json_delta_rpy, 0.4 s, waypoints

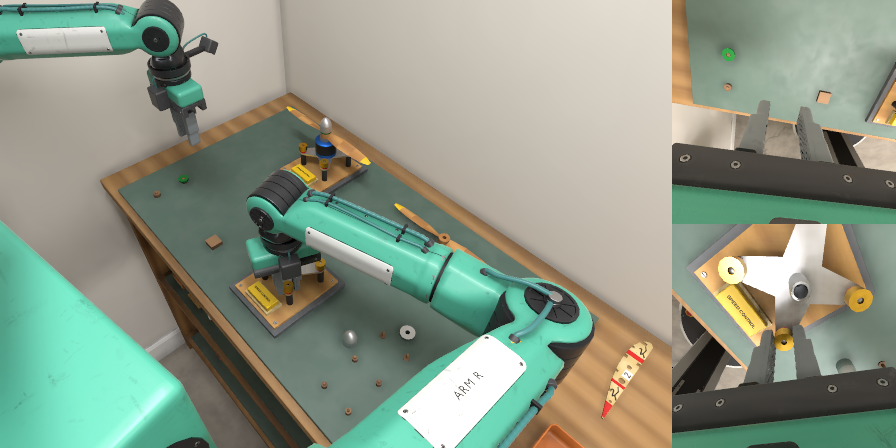R 436 41 87, 0 0 -100, 84 -54 0, 19. L 521 359 216, 0 0 -100, -15 -99 0, 29. Base. Camera 109 -305 769, 54 40 -74, 61 -79 1

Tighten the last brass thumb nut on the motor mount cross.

{"right": {"position": {"x": -0.6, "y": -0.5, "z": 1.1}, "rotation": {"roll": -0.2, "pitch": 0.1, "yaw": -52.3}, "grip": 0.00}, "left": {"position": {"x": -0.3, "y": -0.5, "z": 0.0}, "rotation": {"roll": 0.1, "pitch": 0.0, "yaw": 0.0}}, "base": {"forward": 0.0, "left": -0.1, "turn_left": 0.0}}
